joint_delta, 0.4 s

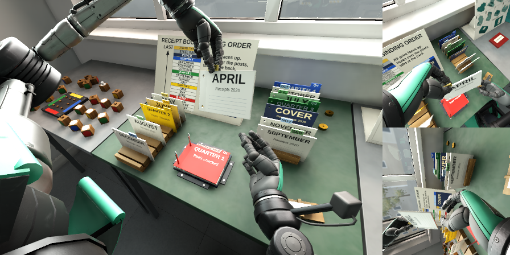R joints 69 25 -100 123 -31 -65 -137, 427 146 924, 43 85 31, 77 -16 -62, 18, tips 15 31 124, 24 63 125, 6 63 125, -10 40 66, -21 39 59. L joints 108 71 -78 94 110 -86 34, 499 281 1038, -40 -43 -81, -91 11 40, 0, tips 14 -40 124, 22 -53 126, 5 -53 125, -10 -43 56, -22 -42 51. Torso joints 191. Base. Head 38 36. Camera 152 54 1240, 52 50 -70, 60 -79 -12

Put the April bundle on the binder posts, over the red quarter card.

R517535489468336563556502t500500500i500500500r500500500l500500500 Lt503476490i498513494m500511494r500500500l500500500 B500500500
